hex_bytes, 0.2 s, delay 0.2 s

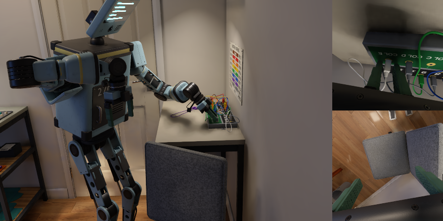R -201 390 1096, 0 100 0, 53 0 85, 110. L 245 586 1569, 63 75 -20, 30 0 95, 22. Base. Camera 637, -2 32 95, 100 6 0

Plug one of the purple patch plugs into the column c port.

8008008008008008000007BD8196E67EA80883ACD8800800800
